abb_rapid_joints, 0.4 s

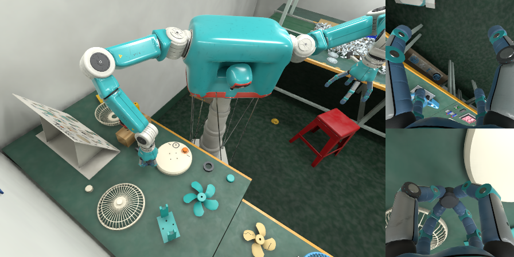R joints 79 73 -121 113 72 -43 18, 349 -396 67, 1 -5 -100, 72 69 -3, 18, tips 0 -17 120, 16 0 119, 0 14 119, -15 0 119. L joints 52 115 -28 131 124 -94 3, 262 398 427, -1 0 -100, -79 61 0, 123, tips 0 68 124, 68 0 124, 0 -68 124, -68 0 124. Torso joints 550. Base. Camera 815 -292 901, -62 11 -78, 8 99 8
T_ROB_R: MoveAbsJ [78.9,73.1,-121.4,112.6,72.4,-43.1,17.6], vmax, fine, tool0;
T_ROB_R: g_MoveTo 17.7;
T_ROB_R: Set_thumb [0.0,-17.0,119.6];
T_ROB_R: Set_index [15.7,0.0,119.3];
T_ROB_R: Set_middle [0.0,14.1,119.3];
T_ROB_R: Set_ring [-15.4,0.0,119.5];
T_ROB_L: MoveAbsJ [52.4,115.2,-27.7,130.6,124.3,-94.4,2.7], vmax, fine, tool0;
T_ROB_L: g_MoveTo 123.4;
T_ROB_L: Set_thumb [0.0,68.4,123.5];
T_ROB_L: Set_index [68.4,0.0,123.8];
T_ROB_L: Set_middle [0.0,-68.4,123.8];
T_ROB_L: Set_ring [-68.4,0.0,123.8];
Set_torso [549.6];
Set_base [0.0,0.0,0.0];

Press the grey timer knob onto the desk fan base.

T_ROB_R: MoveAbsJ [82.7,66.3,-121.2,125.6,63.6,-48.6,15.0], vmax, fine, tool0;
T_ROB_R: g_MoveTo 2.9;
T_ROB_R: Set_thumb [0.0,7.4,102.1];
T_ROB_R: Set_index [-18.1,0.0,91.0];
T_ROB_R: Set_middle [0.0,-19.2,90.4];
T_ROB_R: Set_ring [18.4,0.0,90.6];
T_ROB_L: MoveAbsJ [52.5,115.1,-27.5,130.5,124.4,-94.6,2.7], vmax, fine, tool0;
T_ROB_L: g_MoveTo 124.6;
T_ROB_L: Set_index [69.1,0.0,123.5];
T_ROB_L: Set_middle [0.0,-69.1,123.6];
T_ROB_L: Set_ring [-69.1,0.0,123.5];
Set_torso [548.3];
